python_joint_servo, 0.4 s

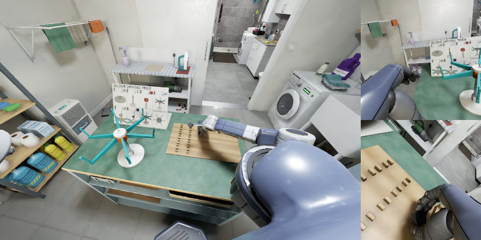R joints 78 71 -108 90 35 -51 63, 499 -428 903, 0 0 -100, 88 -48 0, 23, tips 16 28 124, 24 66 125, 6 67 125, -9 40 60, -21 39 54. L joints 5 106 108 83 -56 -112 -86, 515 349 1169, 15 -58 -80, -92 21 -32, 96, tips 15 12 123, 21 -106 124, 4 -106 125, -13 -107 122, -28 -104 102. Torso joints 666. Base. Camera 106 -42 1532, 63 -36 -69, -50 -87 0
right.servo_j([1.364, 1.231, -1.883, 1.566, 0.618, -0.887, 1.103])
right.gripper.move(0.023)
right.move_thumb(0.016, 0.028, 0.124)
right.move_index(0.024, 0.066, 0.125)
right.move_middle(0.006, 0.067, 0.125)
right.move_ring(-0.009, 0.040, 0.060)
right.move_little(-0.021, 0.039, 0.054)
left.servo_j([0.092, 1.846, 1.877, 1.446, -0.969, -1.962, -1.509])
left.gripper.move(0.096)
left.move_thumb(0.015, 0.012, 0.123)
left.move_index(0.021, -0.106, 0.124)
left.move_middle(0.004, -0.106, 0.125)
left.move_ring(-0.013, -0.107, 0.122)
left.move_little(-0.028, -0.104, 0.102)
torso.move(0.666)
base.move(0.000, 0.000, 0.000)

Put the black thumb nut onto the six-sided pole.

right.servo_j([1.325, 1.402, -1.813, 1.702, 0.867, -0.880, 0.887])
right.gripper.move(0.009)
right.move_thumb(0.016, 0.042, 0.120)
right.move_index(0.023, 0.059, 0.123)
right.move_middle(0.006, 0.059, 0.122)
right.move_ring(-0.010, 0.041, 0.057)
right.move_little(-0.021, 0.041, 0.052)
